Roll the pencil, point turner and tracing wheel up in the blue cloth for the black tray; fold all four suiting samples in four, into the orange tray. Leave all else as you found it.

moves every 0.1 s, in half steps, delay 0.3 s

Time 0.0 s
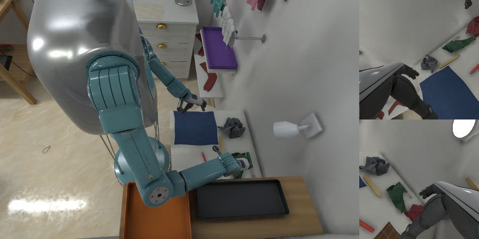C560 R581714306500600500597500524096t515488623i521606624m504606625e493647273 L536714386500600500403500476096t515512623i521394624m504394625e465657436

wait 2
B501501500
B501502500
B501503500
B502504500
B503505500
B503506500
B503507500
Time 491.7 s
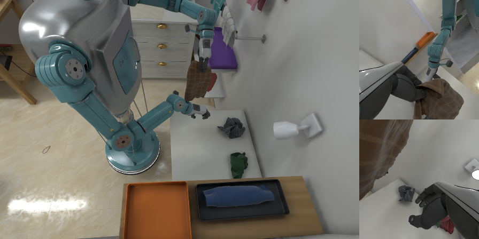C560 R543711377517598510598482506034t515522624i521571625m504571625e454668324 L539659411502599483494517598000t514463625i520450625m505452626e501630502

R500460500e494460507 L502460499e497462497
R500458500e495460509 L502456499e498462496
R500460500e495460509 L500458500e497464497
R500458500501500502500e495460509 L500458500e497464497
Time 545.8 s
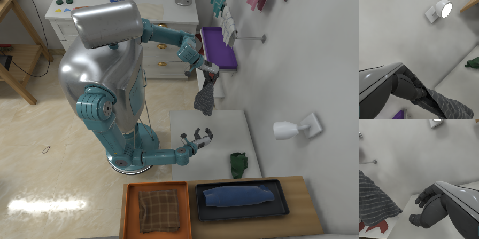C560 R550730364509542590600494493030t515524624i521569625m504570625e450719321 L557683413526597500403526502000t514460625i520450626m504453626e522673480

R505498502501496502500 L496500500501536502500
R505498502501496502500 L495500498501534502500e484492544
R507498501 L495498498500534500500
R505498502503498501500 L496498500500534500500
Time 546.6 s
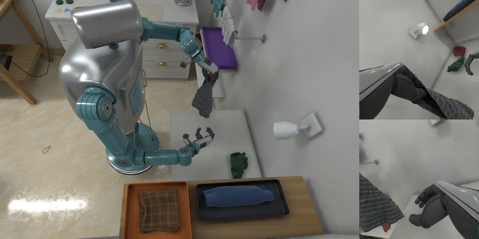C560 R552729365505540592600496497030t515524624i521569625m504570625e454717321 L555683412523597490414525544000t514461625i520450626m504453626e515672496

R507498501501496502500 L497500499500534500500
R507498501503496501500 L496500500500534500500
R505498502 L496500500500534500500
R505498502501498502500 L497500497500536500500
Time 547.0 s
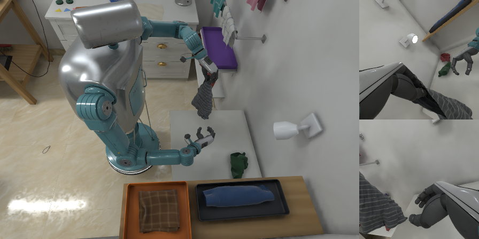C560 R553729365502539592600497499030t515524624i521569625m504570625e457717321 L554683411519597484428525565000t514461625i520450625m504453626e512671501

R506498504501496502500 L497500497500534500500
R506498504 L497500499501534502500
R505498502503498501500 L497500499501534502500
R505498502503498501500 L497500497500534500500
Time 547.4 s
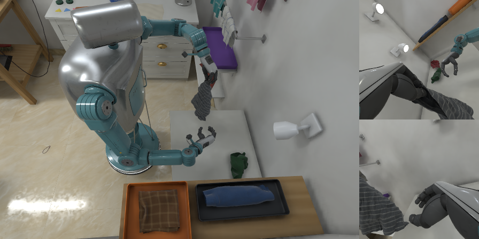C560 R555728366499538592600498502030t515524624i521569625m504570625e459716321 L553683411514597480449525582000t514461625i520450625m504453626e511670503

R505498502501496502500 L497500497500536500500
R506498504501496502500 L495498498500536500500
R505498502 L495500498500534500500
R506498504503498501500 L495502498500534500500
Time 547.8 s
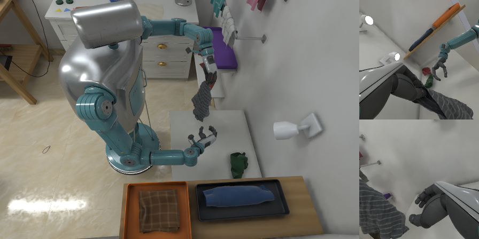C560 R556728367498537593600498503030t515524624i521569625m504570625e461715321 L552683410508597477468524592000t514460625i520450625m504453626e512669502

R508498508503496501500e513494494 L494500496500534500500
R508498509e515492489 L494500496500534500500
R508498508500496500500e513492490 L496500495502532499500
R506498508503496501500 L494500496502532499500
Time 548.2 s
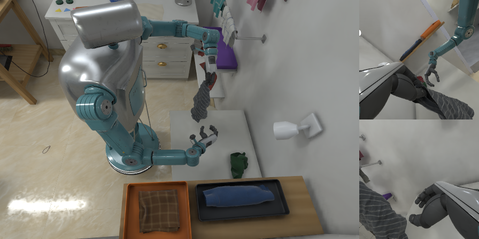C560 R557727367495536593600499505030t515524624i521569625m504570625e464714321 L551683410502597476492524597000t514460625i520450625m504452626e514670499

R506498508503496501500 L494500496502534499500
R506498508503496501500 L494500496500534500500
R506498508502496499500 L493500494500534500500
R506496508500496500500 L493500494502532499500
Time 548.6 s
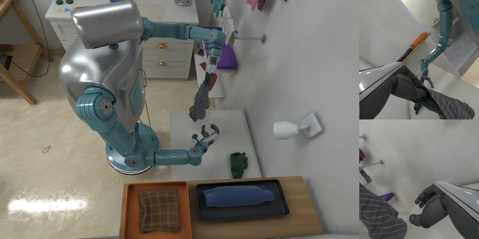C560 R558727369492534594600500508030t515524624i521569625m504570625e466713320 L549683409497597476515524596000t514460625i520450625m504452626e518670493

R506498508501496502500e515490494 L494500496502532499500
R508498508503496501500e515490489 L496500495502532499500
R508498508502496499500e515490494 L495500493500534500500
R506498508502496499500e513492501 L493502494501534502500
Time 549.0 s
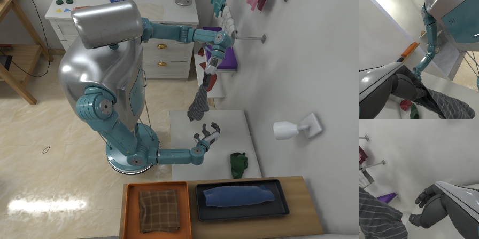C560 R559726371489534594599500511030t515524624i521569625m504570625e469712320 L547683408492597478538523589000t514460625i520450625m504452626e521669486

R506498508 L494500496502532499500
R507498510503496501500 L494500496502532499500
R508498509 L494500496502534499500
R508498508501496502500 L493500494500534500500e513482464
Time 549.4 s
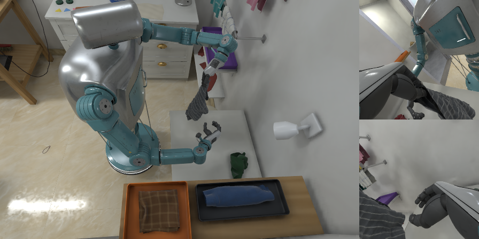C560 R561726373486532594599500514030t515524624i521569625m504570625e472710320 L546683407486597481559523577000t514460625i520450625m504452626e524667478

R506498508500496500500 L493500494500534500500e512474468
R506498508502496499500 L493500494502532499500e512470468
R506498508503496501500 L494500496502532499500e510470469
R505498507 L496498495500526500500
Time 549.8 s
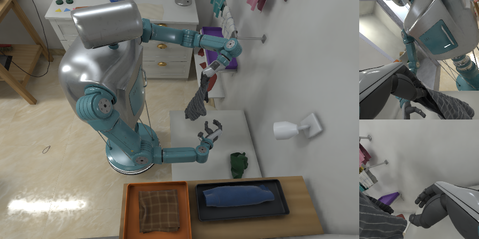C560 R562725375483531594598500517030t515524624i521569625m504570625e475709321 L544683406482597486578523558000t514460625i520450625m504452626e527664471

R502500505 L497500497500520500500e505480481
R502498504 L497500497500516500500
R502498504 L499500498502514499500
R502500504 L498500496500514500500e504484483
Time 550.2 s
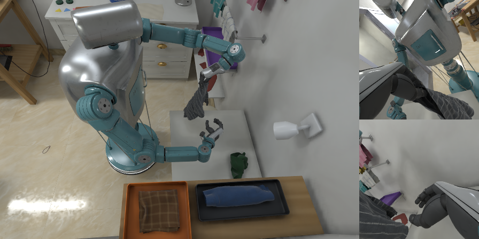C560 R563725376481530594598500519030t515524624i521569625m504570625e477708323 L543683405480597489587523544000t514460625i520450625m504452626e529659465

R502500504 L499500498500514500500
L499500498500510500500
hold
L500500500
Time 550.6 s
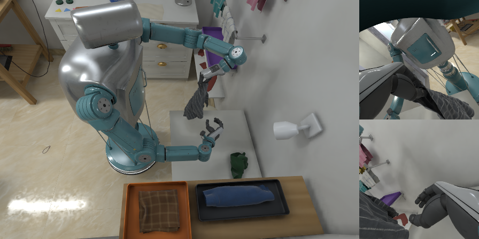C560 R563725377482530594598500519030t515524624i521569625m504570625e477707323 L543683405479597492591522534000t514460625i520450625m504452626e529655462

hold
hold
hold
hold
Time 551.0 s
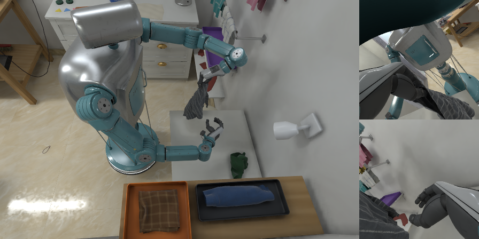C560 R563725377482530594598500519030t515524624i521569625m504570625e477707323 L543683405479597493592522531000t514460625i520450625m504452626e529655461

hold
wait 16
R499500513497496499500t500502500i500499500m500498500
R500500529495490498500m500499500
R500500535495488498500t500507499i500496499m500497499
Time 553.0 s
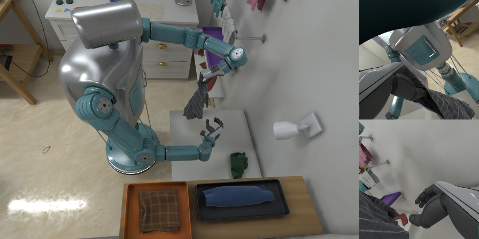C560 R563725377482530594598500519030t515524624i521569625m504570625e477707323 L543683405479597493592522531000t514460625i520450625m504452626e529655461

R500502535495488498500t500499500i500500501m500499500
R499502533492488497500t500505499i500497499m500498499
R500500535493488499500t500499501i500500501m500499501
R500500535495488498500t500503500i500497500m500499500
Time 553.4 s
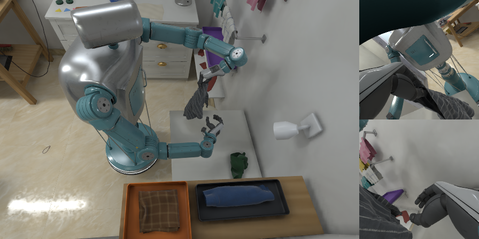C560 R563725384475533591596500527024t515528624i521567625m504567625e481705326 L543683405479597493592522531000t514460625i520450625m504452626e529655461

R500500535495488498500t501508498i500494499m500497499
R499500533493488499500t500499500i500500499m500499500
R500502530493488499500i500502500
R500500520m500501501
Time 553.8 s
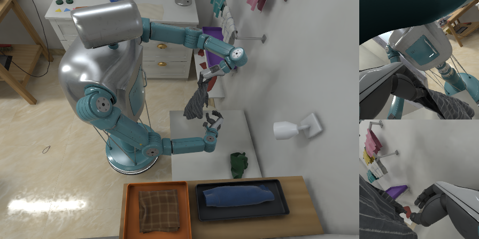C560 R563725391468538587594500535019t516531624i521564625m504566625e486702330 L543683405479597493592522531000t514460625i520450625m504452626e529655461

hold
hold
R500500500t500499500
R501500502
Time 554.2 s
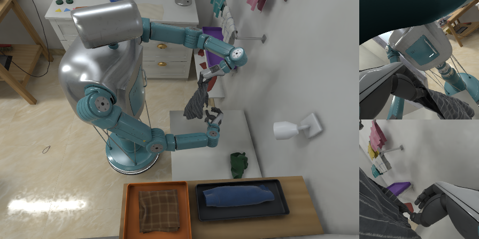C560 R562726395463541584592500540023t515528624i521566625m504566625e488700332 L543683405479597493592522531000t514460625i520450625m504452626e529655461

R500502509
R498504514
R497504519
R497504519
R497506519
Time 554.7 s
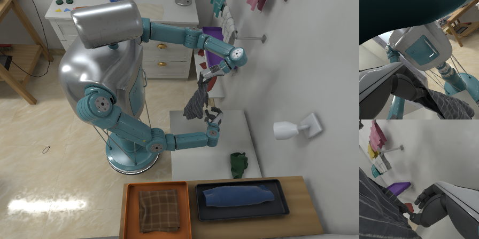C560 R562726396463541584592500540024t515528624i521566625m504566625e488700333 L543683405479597493592522531000t514460625i520450625m504452626e529655461

R496506517
R496504517
R498502516
R498502516
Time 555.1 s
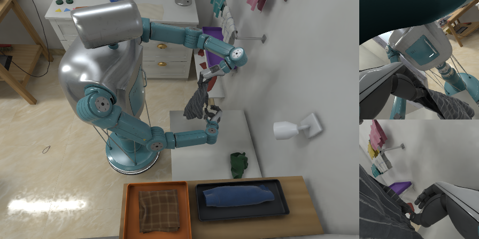C560 R562727400463541584592500540024t515528624i521566625m504566625e488701335 L543683405479597493592522531000t514460625i520450625m504452626e529655461

R500502515
R498504516
R498502516e504498500
R498504516e505496498
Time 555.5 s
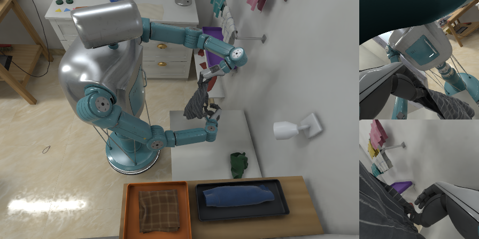C560 R561728404463541584592500540024t515528624i521566625m504566625e488701337 L543683405479597493592522531000t514460625i520450625m504452626e529655461

R499502513e506496499
R500502509e503498503
R500500504e503500501
Re502500499
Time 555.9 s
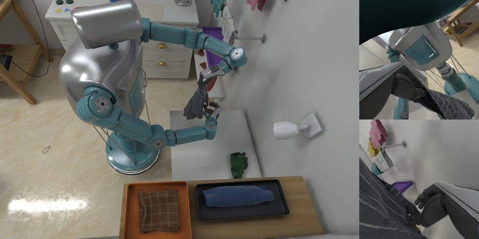C560 R561728407463541584592500540024t515527624i521566625m504566625e489700337 L543683405479597493592522531000t514460625i520450625m504452626e529655461

hold
hold
hold
hold
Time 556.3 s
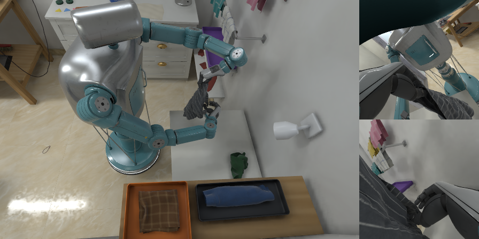C560 R561728408463541584592500540024t515527624i521566625m504566625e489700337 L543683405479597493592522531000t514460625i520450625m504452626e529655461

hold
R501500502t500502500i500498500m500496500
R502500504t500504500i500496500m500495500
R500500504m500495500e505496496
R500500504t500504500i500496500m500495500e506496493
R500502504t500503500i500496500m500495500e504498498
R502502504t500503500i500496500m500494500e503500503
R502500504t500503500i500496500m500494499
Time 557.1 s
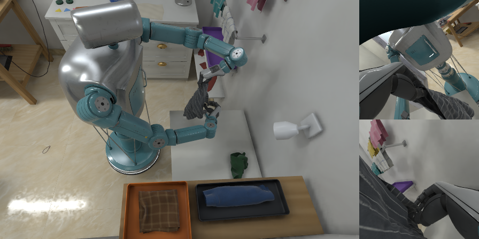C560 R561728408463541584592500540016t515531624i521563625m504561625e490699337 L543683405479597493592522531000t514460625i520450625m504452626e529655461

Rt500503500i500495500m500494499
R498500501t500504500i500495500m500495500
Ri500495500m500496500
R498500501t500504500i500495500m500496500
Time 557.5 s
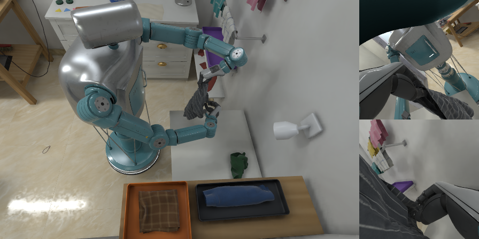C560 R561728409463541584592500540007t515534624i521558625m504554625e490699337 L543683405479597493592522531000t514460625i520450625m504452626e529656461

Rt500504500i500495500m500496500
Rt500504500i500495499
Rt500505500i500494498
Rt500506500
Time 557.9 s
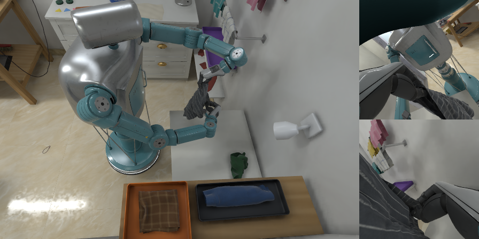C560 R561728409463541584592500540000t515538624i521552626m504548625e490700337 L543683405479597493592522531000t514460625i520450625m504452626e529655461

Rt500506498m500497499
Rt501513495i498491497m500495497
Rt502519492i498487495m501493496
Rt502520492i498487494
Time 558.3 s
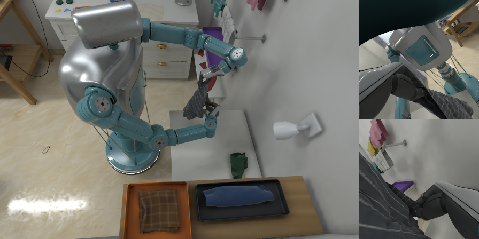C560 R561728409463541584592500540000t515538626i522551626m504548626e490700337 L543683405479597493592522531000t514460625i520450625m504452626e529655461

Rm501494497
Ri497488495
hold
hold
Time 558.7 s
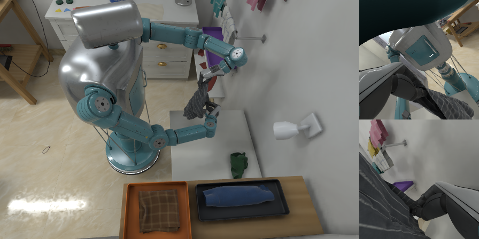C560 R561728409463541584592500540000t515540624i522549625m505547625e490700337 L543683405479597493592522531000t514460625i520450625m504452626e529655461

hold
hold
hold
hold
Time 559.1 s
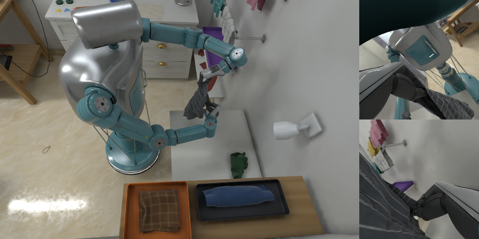C560 R561728409463541584592500540000t514540624i520549625m504546625e490700337 L543683405479597493592522531000t514460625i520450625m504452626e529655461

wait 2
R502492490493492494500 L501500506499498498500e500492515
R506484478486486489500 L502502514501494497500e501490526
R508480473484484488500 L504502518501492497500e498490531
R507480475484484488500 L503502516501492497500e496494530
R507480475484484488500 L502502514501492497500
R507480475484484488500 L501504517503492497500
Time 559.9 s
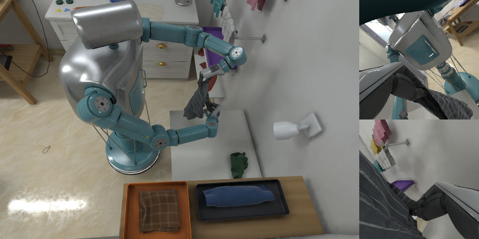C560 R562727406461548579589498546000t514540624i520549625m504546625e493696335 L543684407480598492592521534000t514460625i520450625m504452626e529654465

R506482473484484488500 L503504516503490497500
R507480475482484488500 L503502516501492497500
R504474479481482487500 L502506514501492497500
R501466482480480485500 L503510512501492497500
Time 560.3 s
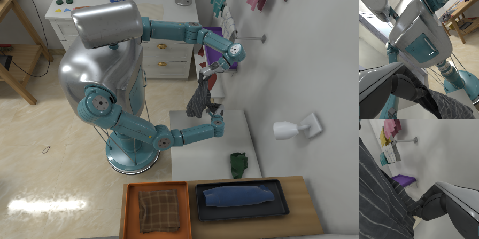C560 R563723400457560567583497556000t514541624i520549625m504546625e497690333 L544684410483598493590518540000t514460625i520450625m504452626e529654470

R499464483479480483500 L503512512501492497500
R499464483479480483500 L503512512500492496500
R497464484478480484500 L504512514502492495500
R498464486478480486500 L504510514503494497500
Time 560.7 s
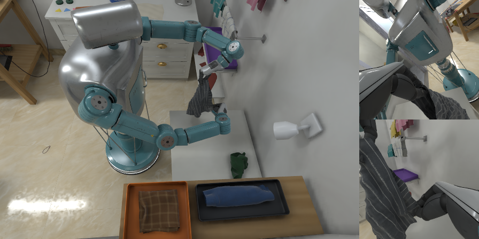C560 R563717395456573552574497567000t514541624i520549625m504546625e501684331 L544686413486599493588516545000t514460625i520450625m504452626e528655475

R498464486478480486500 L503510512503494497500
R498464486480480485500 L505512511501492497500
R497464484479480483500 L503512512501492497500
R496464486480480485500 L503512512503492497500
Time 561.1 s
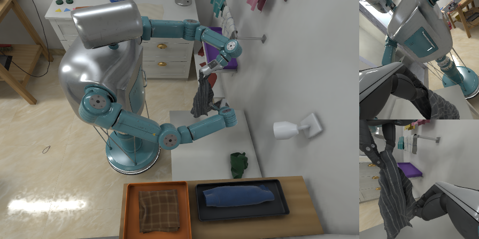C560 R563711391459585533564500577000t514541624i520549625m504546625e504677329 L545688416489599493586513550000t514460625i520450625m504452626e527656478

R493464490480480485500 L504516509503492497500
R491464495481482487500 L502520505503492497500
R491462495481482487500 L502520505501490497500
R490462498481482487500 L502520505501490497500
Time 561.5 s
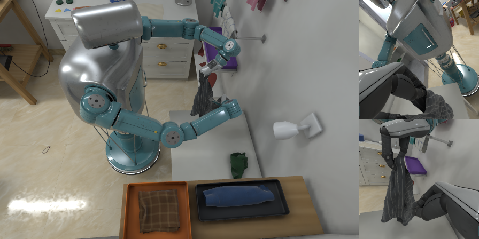C560 R563703387466593515552505585000t514541624i520549625m504546625e506671328 L546691418492599494583510555000t514460625i520450625m504452626e526657482

R490462498481482487500 L504520505503490497500e495502513
R490460498481482487500 L504522505503490497500e495500513
R489460496481482487500 L502522505503490497500
R488462497483482486500 L502520504501490497500
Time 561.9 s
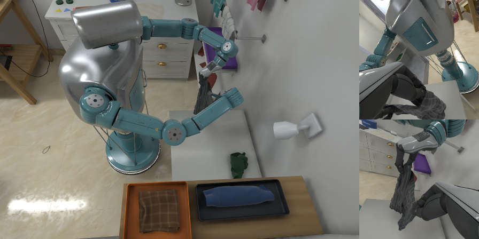C560 R561695386475597498541513590000t514541624i520549625m504546625e508665329 L547695419494600495579508561000t514460625i520450625m504453626e524658485

R488464497483482486500 L502520504501490497500
R490466498484484488500 L502520505503492497500
R495478498488490492500 L502514504
hold
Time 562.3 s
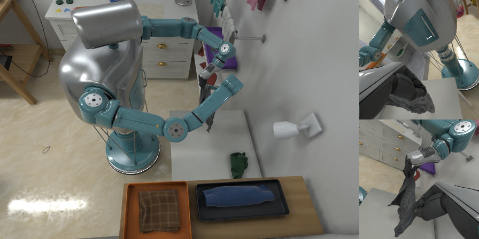C560 R559687385487598482531521593000t514541624i520550625m504546625e509659329 L548700420496600496574505567000t514460625i520450625m504453626e523660487

hold
hold
Ri500485494
hold
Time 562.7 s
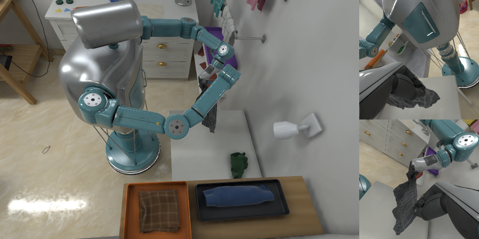C560 R558684385493597475527526593000t515541624i520551626m504546625e509657329 L548701420498600497573503568000t513460625i520450625m504452626e523660488

L501504506
Ri495486494
L501506497
L504510485
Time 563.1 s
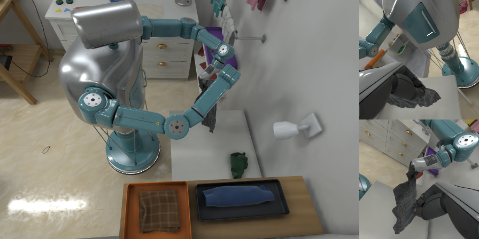C560 R558684385493597475527526593000t518542624i526551626m504544624e509657329 L548701420498600497573503568000t513460625i520450626m504452626e523660488

Ri493486494 L507512477
L506512473
L505508481500498500500
Ri496485494 L502502490
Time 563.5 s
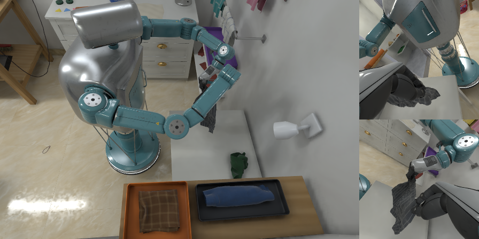C560 R558684384493596474527526593000t518543624i526551626m504544624e509657329 L548702418498600497573503568000t513460625i520450625m504452626e524661485

hold
hold
R500500500
hold
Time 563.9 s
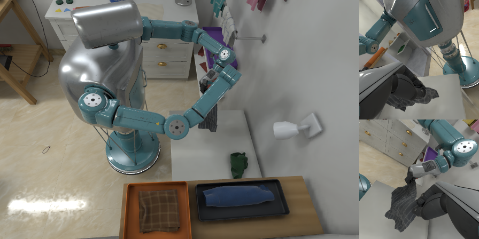C560 R559684384493596475527526593000t516543624i521552626m504543624e509657329 L549704415498600497572503569000t514460625i520450625m504452626e525661482

hold
hold
Lt503488495i501507497m500501498
Lt502503499i502491501m500489500
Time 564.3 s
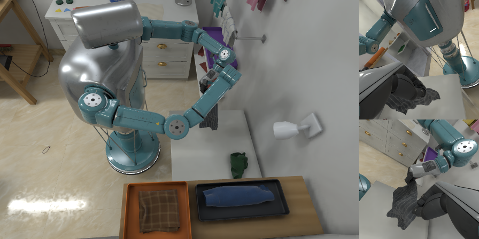C560 R559684384493597475527526593000t516543624i520552626m504542623e509657329 L549704415498600497572503569000t514460625i520450625m504452626e525661482

Lt501514499i501484500m500484500
Lt501517500i500480500m500480500
Li500486500
Li500494500m500493500
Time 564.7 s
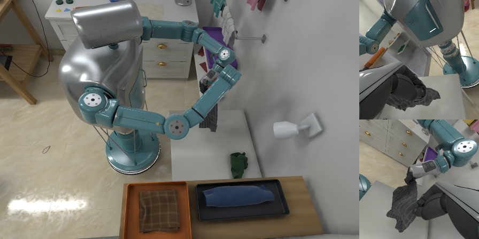C560 R559684384493597475527526593000t516543624i520552626m504542623e509657329 L549704415498600497572503569000t514460624i521446626m504447625e525661482

Lt500502500
hold
hold
hold
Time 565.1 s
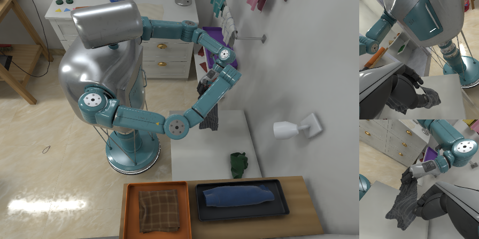C560 R559684384493597475527526593000t516543624i520552626m504542623e509657329 L549704415498600497572503569030t515476624i521430626m504431625e525661482

L499500498
L499498498
hold
hold
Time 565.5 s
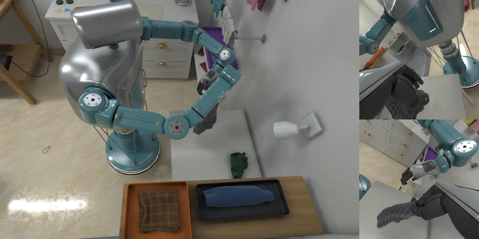C560 R559684384493597475527526593000t516543624i520552626m504542623e509657329 L549704415498600497572503569031t515476624i521430626m504431625e525661482

L501498497
hold
L500490504499496503500
L498482510497490503500
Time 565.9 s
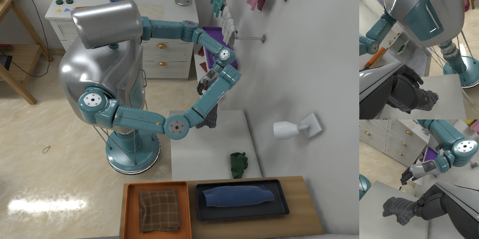C560 R559684384493597475527526593000t516543624i520552626m504542623e509657329 L549703414498600497572503569031t515476624i521430626m504431625e525661482

L499476512495488504500
L499476512495488504500
L499476512495488504500
L499478512495488504500
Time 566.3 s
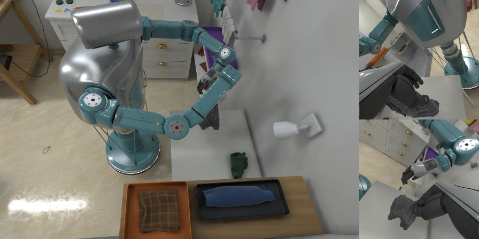C560 R559684384493597475527526593000t516543624i520552626m504542623e509657329 L549701415496600496569505572031t515476624i521430626m504431625e524660485

L500486509497492503500
hold
hold
hold
